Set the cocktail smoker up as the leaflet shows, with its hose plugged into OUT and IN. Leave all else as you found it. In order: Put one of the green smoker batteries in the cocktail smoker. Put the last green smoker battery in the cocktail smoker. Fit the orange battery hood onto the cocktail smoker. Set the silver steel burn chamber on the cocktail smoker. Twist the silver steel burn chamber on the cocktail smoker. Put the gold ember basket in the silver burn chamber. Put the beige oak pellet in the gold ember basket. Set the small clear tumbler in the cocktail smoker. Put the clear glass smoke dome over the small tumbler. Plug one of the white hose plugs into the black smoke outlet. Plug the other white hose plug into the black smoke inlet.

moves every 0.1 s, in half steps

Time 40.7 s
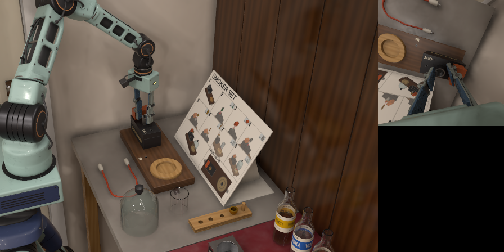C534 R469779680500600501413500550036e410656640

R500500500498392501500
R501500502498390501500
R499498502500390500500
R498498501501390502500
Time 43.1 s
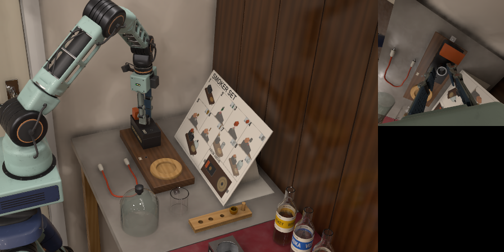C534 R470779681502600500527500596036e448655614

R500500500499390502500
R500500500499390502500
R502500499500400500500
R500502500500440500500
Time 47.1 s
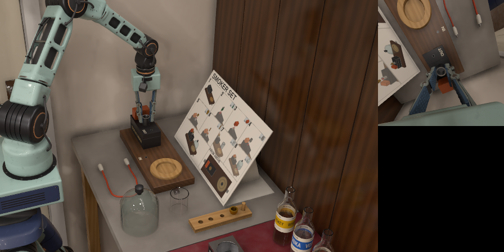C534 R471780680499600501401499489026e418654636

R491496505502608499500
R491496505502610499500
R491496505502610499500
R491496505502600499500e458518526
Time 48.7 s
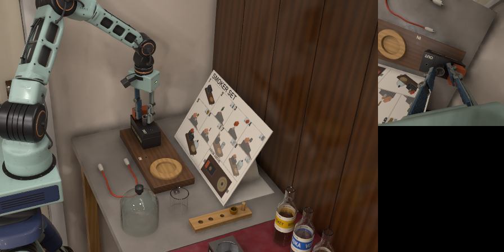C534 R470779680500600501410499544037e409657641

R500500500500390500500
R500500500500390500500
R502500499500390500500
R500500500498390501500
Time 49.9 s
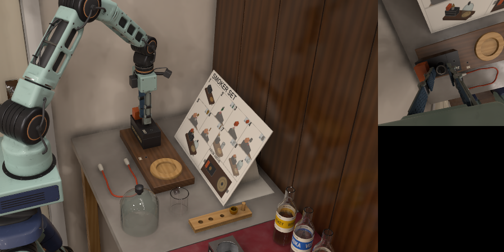C534 R470779681500600499547499412036e429652628

R501500498498390501500
R500500500498392501500
R500500500498392501500
R500502500498392501500
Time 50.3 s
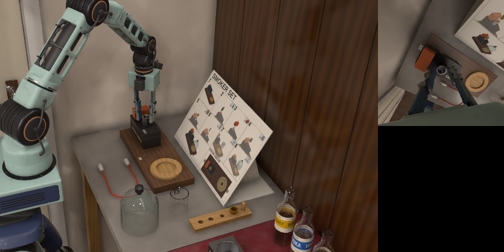C534 R470779681501600499597499476036e435652624

R502502499498392501500
R502502499498392501500
R499500498498390501500
R499500498498388501500
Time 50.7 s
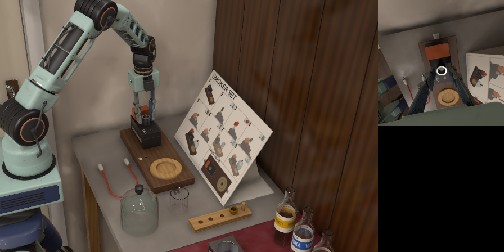C534 R469779680501600499583499555036e441653619

R500500500498390501500
R501502502498390501500
R500502500498390501500
R502500499499392502500
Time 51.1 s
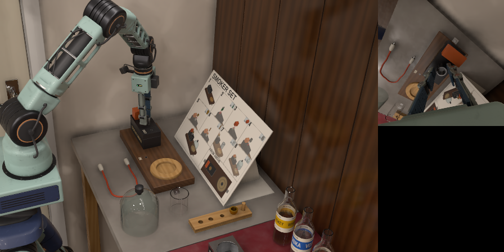C534 R469779681502600500525500597036e447655615

R502500499499390502500
R500502500498392501500
R498500501500398500500
R500500500500436500500
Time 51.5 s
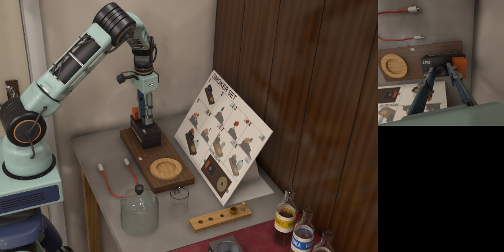C534 R469779681501600501446500584036e454658610

hold
hold
R500500500500500500500
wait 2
R500500500500500500484
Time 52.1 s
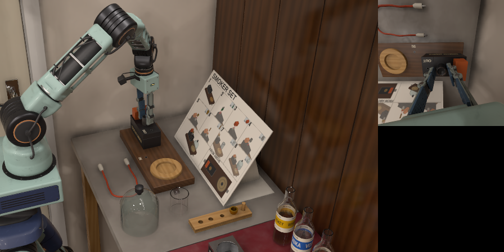C534 R470779681501600501439500579036e455659609

hold
hold
hold
hold
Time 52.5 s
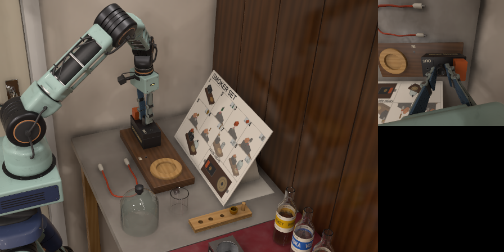C534 R470779681501600501438499579027e455659609

R500500500500502500492
R500500500500508500500
R500500500500546500500
R500500500502588499500
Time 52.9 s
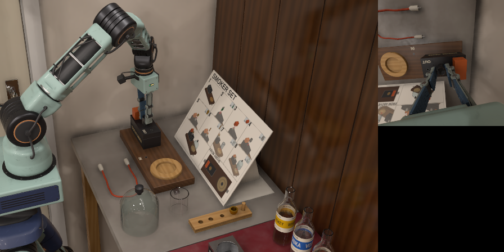C534 R470779681501600501451499587027e454658610

R499500498502604499500
R499500498502610499500
R499498498502610499500
R499498498502610499500
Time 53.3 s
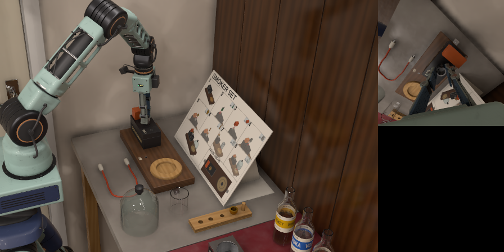C534 R470779681501600500529500596027e447655615

R499498498502610499500
R499498496502608499500
R499498496501608498500
R499498496501610498500
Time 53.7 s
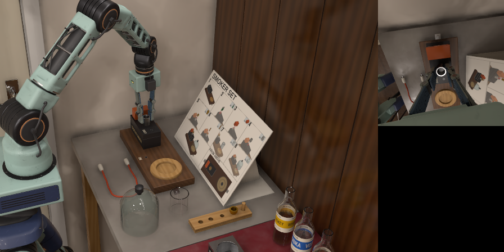C534 R470779681500600499590500543027e441653619

R497498497501610498500
R497498497501610498500
R497496497501610498500
R495496497499608498500
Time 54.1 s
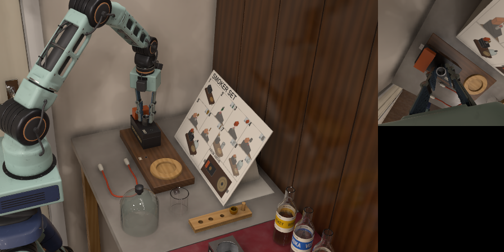C534 R470780681499600499593500462027e436652623

R495496497499610498500
R493496498499608498500
R493496498500610500500
R493496498500610500500
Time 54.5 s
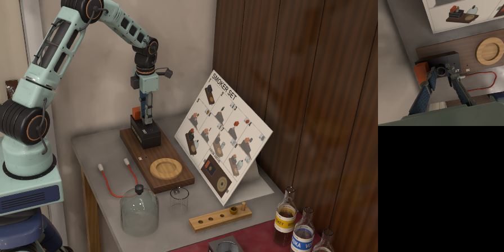C534 R471780681499600500534500406027e430652628

R491496498500608500500
R492496500501608502500
R492496500501608502500
R492496500502608501500e462504521
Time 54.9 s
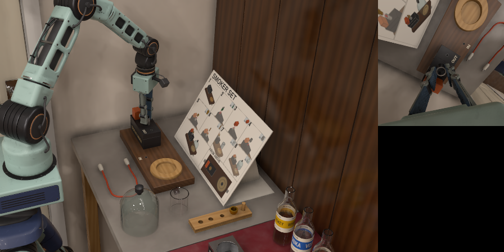C534 R471780680499600500454499411027e424653632

R490496501502608501500e462504521
R490496503500610500500e466504518
R490496503500608500500e467504517
R490496503502608499500e466506518
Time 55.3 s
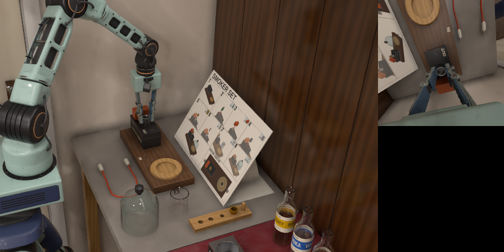C534 R471780680499600500403499474027e417655637

R490496503502608499500e464508518
R491496505502608499500e464510518
R491496505502608499500e464512520
R491496505502602499500e466512518
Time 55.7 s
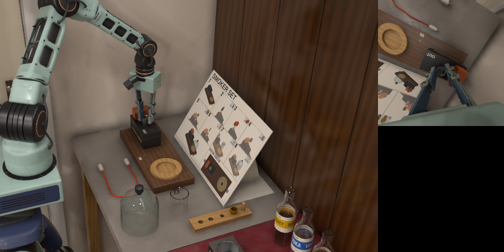C534 R471780680500600501415500553027e410657641

R493494504502564499500e476508511
hold
R493494504501502502500
hold
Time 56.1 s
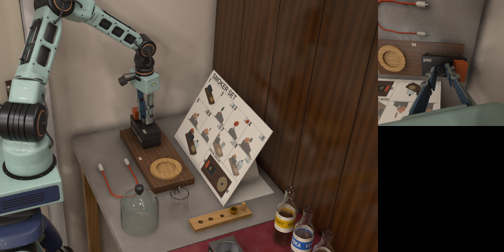C534 R471780680501600501434500575027e407659643

hold
R493494504500498500510
R493494504500498500509
hold
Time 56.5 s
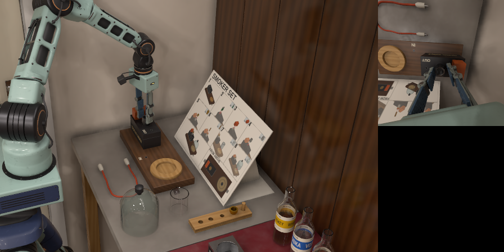C534 R470779681501600501434500575036e407658643

R499502498501500502500
R498502501501494502500
R498500501500466500500
R500500500500438500500
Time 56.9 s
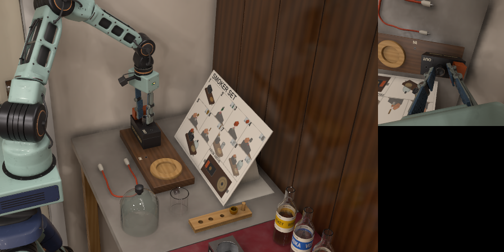C534 R470779680500600501422500562036e408658642

R500500500500424500500
R501500502500422500500
R500500500500420500500
R500500500500428500500
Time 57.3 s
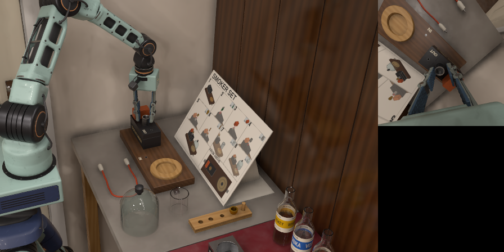C534 R470779681500600501401500516036e413655639

R500500500500454500500
hold
hold
hold
R500500500500500500484
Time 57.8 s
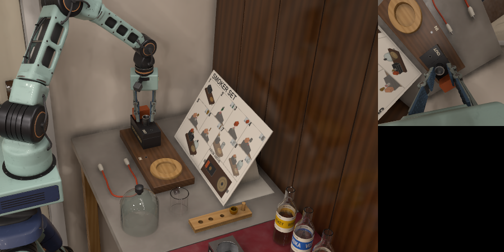C534 R470779681500600501400500495036e414655638

hold
hold
hold
hold
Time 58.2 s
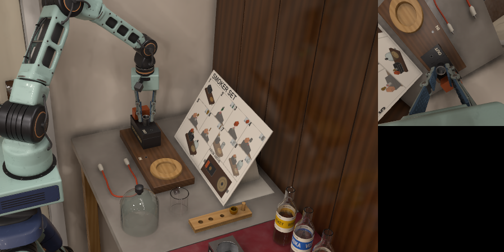C534 R471779681500600501400500495027e415655638

hold
R492500500501522502500
R492500500501562502500
R492500500501590502500
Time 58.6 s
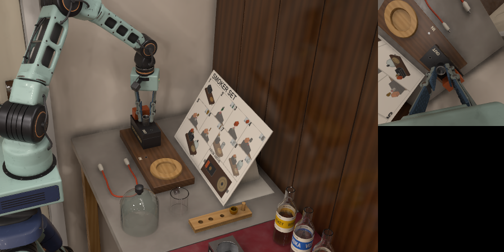C534 R471779681500600502401500517027e413655639

R492500500501598502500
R490498501501578502500
R490498501501540502500
hold
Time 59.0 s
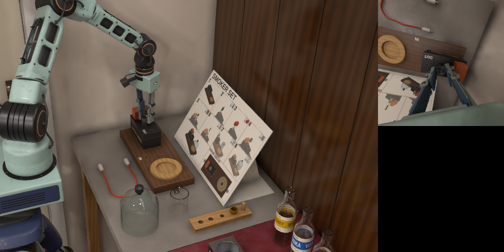C534 R471780681501600501423500563027e408657642

hold
R490498501501504502510
R490498501501502502509
R492500500501502502500
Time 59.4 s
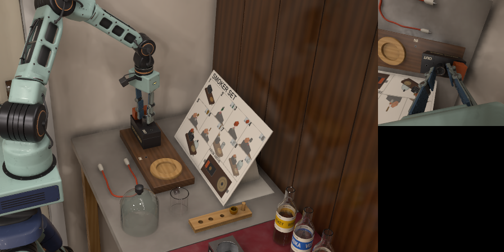C534 R470779681501600501423500564037e408657642

hold
R498498501
R498480501
R501460498500496500508
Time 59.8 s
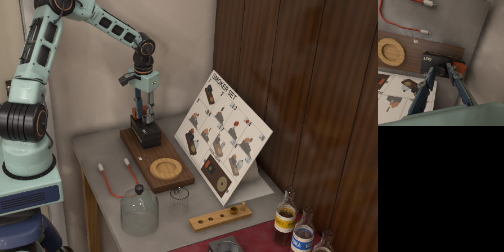C534 R470778681500600501424499565036e408657641

R507458490500472500500
R520470476498446501500
R540484456498436501500
R555492435498436501500
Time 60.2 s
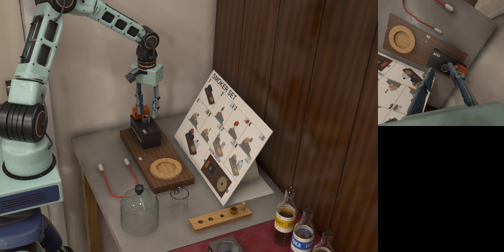C534 R474771675500600501407500536044e412651635

R563496422500442500500
R567502421500450500500
R567506421498456501500
R569510419498460501500
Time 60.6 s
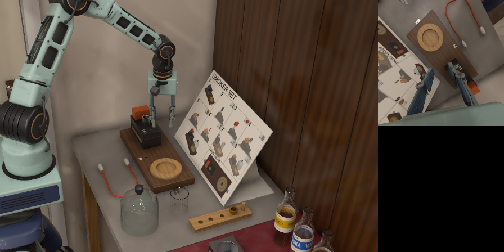C534 R488771658499600501400500497044e423649627

R569510419500464500500
R568510417499468498500
R569512419499470498500
R569514421500472500500
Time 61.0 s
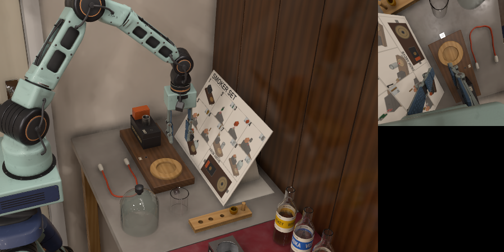C534 R500773642500600501403500475044e435649620

R567514421498472501500
R569514419498470499500
R565516422499468498500
R565518420500468500500
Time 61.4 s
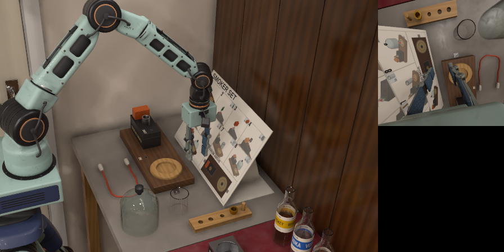C534 R515776624500600500411500454044e447653613

R567518419500464500500
R567520419499462498500
R567524421499458498500
R566528424498452499500
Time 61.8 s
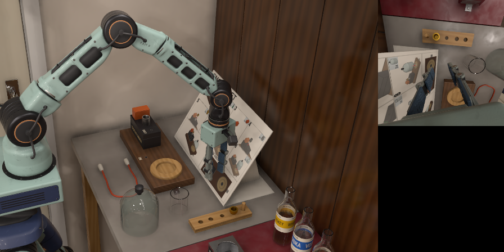C534 R531782604499600500431500428044e460660602

R561534427498444501500
R556538433500440500500
R544544448499452498500
R526546468499466498500
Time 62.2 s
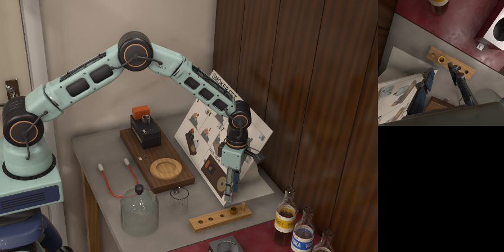C534 R542789591499600500461500408044e470670592

R511528489499482498500
R505508496
hold
hold
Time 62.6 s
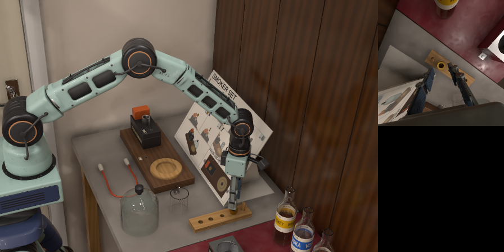C534 R544794588500600500472500404044e472673590

hold
hold
R501524498
R503544497
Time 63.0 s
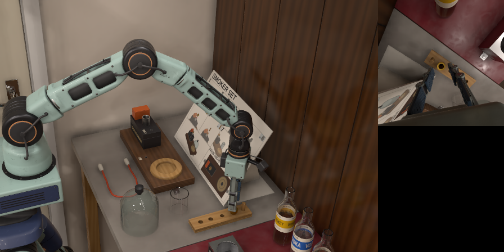C534 R544797588500600500472499404044e473674590

R503540497
R502520499
R500508500
hold
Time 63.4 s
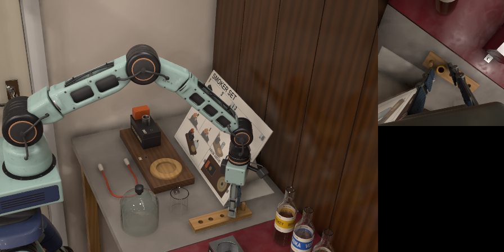C534 R545801588500600500472500404044e474678590

hold
R500500500500500500478
hold
hold
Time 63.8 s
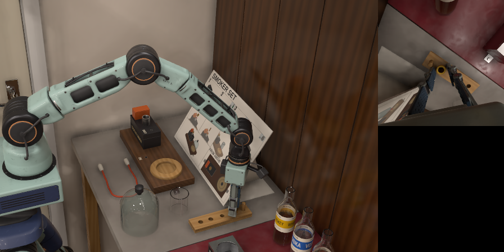C534 R545802588500600500472500404029e474678590

hold
hold
hold
R500496500
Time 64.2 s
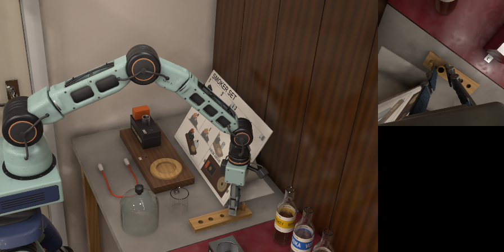C534 R545802588500600500472500404026e474678590

R500478500
R497458503500498500500
R480454524500486500500
R459460547501474502500
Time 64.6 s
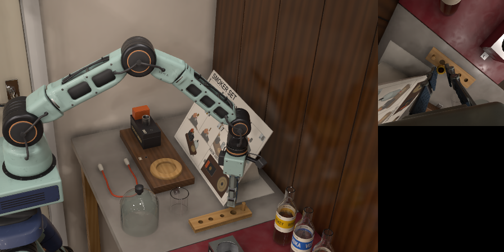C534 R542794591500600500479500402026e471672591

R445464565501474502500
R437466573500478500500
R435470580500482500500e452454543
R433470581501486502500
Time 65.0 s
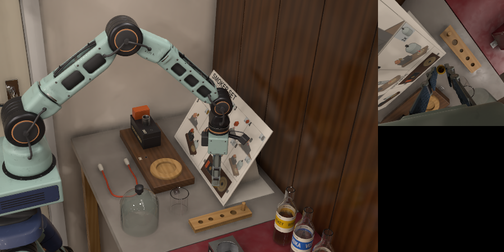C534 R529786608501600500494500400026e462661598

R433472579499488502500
R433472579501488502500
R435474578501488502500
R433474581501490502500
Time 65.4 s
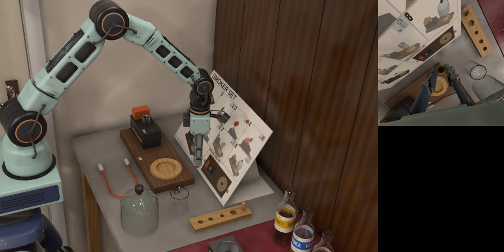C534 R514780625500600500504500400026e451653605

R433474581500492500500
R431474581500490500500
R431474581501490502500
R433474581501490502500
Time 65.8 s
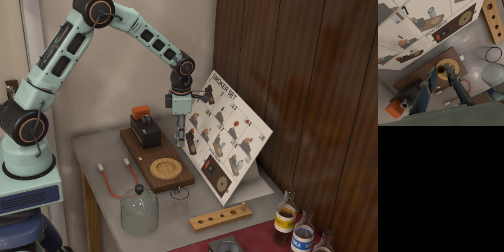C534 R500774643500600500511500401026e441648611

R433476581500490500500
R431476581500488500500
R431478581501486502500
R433480581501486502500
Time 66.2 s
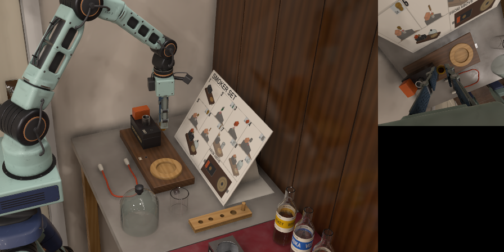C534 R485769662500600500520500402026e432645616

R433484581500484500500
R435488578500480500500
R441498570500476500500
R452510557502476501500
